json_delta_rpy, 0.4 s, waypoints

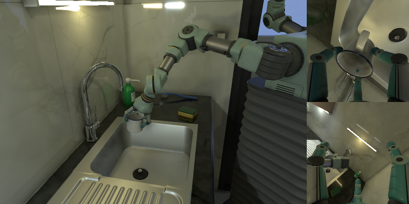R 329 61 1543, 31 95 -7, 95 -31 4, 142, tips 0 -82 147, 71 41 147, -71 41 147. L 470 549 927, 47 18 -86, -81 -31 -50, 78, tips 0 46 146, 42 -24 146, -40 -23 146. Camera -372 955 1434, 78 -47 -41, -52 -85 -2

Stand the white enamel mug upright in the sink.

{"right": {"position": {"x": 0.6, "y": 0.3, "z": -0.1}}, "left": {"position": {"x": -16.5, "y": 20.3, "z": -129.0}, "rotation": {"roll": 0.0, "pitch": -0.1, "yaw": 3.9}, "grip": 0.45, "thumb": {"thumb_x": 0.0, "thumb_y": -15.8, "thumb_z": -3.2}, "index": {"index_x": -27.8, "index_y": 10.9, "index_z": -6.1}, "middle": {"middle_x": 30.0, "middle_y": 11.0, "middle_z": -8.0}}}
